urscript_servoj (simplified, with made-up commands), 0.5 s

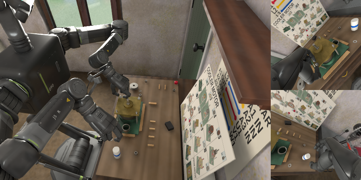R joints 113 53 -100 138 67 -94 103, 379 -198 165, 0 0 -100, 94 -34 0, 47, tips 15 16 124, 23 78 125, 6 78 125, -10 40 66, -21 39 60. L joints 88 35 -90 136 49 -88 86, 364 55 97, 0 0 -100, -97 25 0, 9, tips 18 -30 106, 18 -64 108, 7 -44 69, -10 -40 61, -21 -39 55. Torso joints 290. Base. Camera 546 -530 744, -13 70 -70, 99 15 -3
right: servoj([1.9680, 0.9272, -1.7418, 2.4134, 1.1717, -1.6488, 1.8021])
right: rq_move(130)
right: set_thumb([0.015, 0.016, 0.124])
right: set_index([0.023, 0.078, 0.125])
right: set_middle([0.006, 0.078, 0.125])
right: set_ring([-0.010, 0.040, 0.066])
right: set_little([-0.021, 0.039, 0.060])
left: servoj([1.5392, 0.6193, -1.5635, 2.3693, 0.8602, -1.5406, 1.4980])
left: rq_move(231)
left: set_thumb([0.018, -0.030, 0.106])
left: set_index([0.018, -0.064, 0.108])
left: set_middle([0.007, -0.044, 0.069])
left: set_ring([-0.010, -0.040, 0.061])
left: set_little([-0.021, -0.039, 0.055])
set_torso([0.290])
set_base([0.000, 0.000, 0.0000])

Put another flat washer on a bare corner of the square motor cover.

right: servoj([1.9695, 0.9270, -1.7406, 2.4132, 1.1737, -1.6497, 1.8016])
right: rq_move(129)
right: set_index([0.024, 0.079, 0.125])
right: set_middle([0.006, 0.077, 0.125])
left: servoj([1.6041, 0.6167, -1.5237, 2.3687, 0.9523, -1.5554, 1.4907])
left: rq_move(232)
left: set_thumb([0.018, -0.029, 0.107])
left: set_index([0.017, -0.063, 0.108])
left: set_middle([0.007, -0.043, 0.074])
left: set_ring([-0.010, -0.040, 0.065])
left: set_little([-0.021, -0.039, 0.060])
set_base([0.000, 0.000, -0.0001])
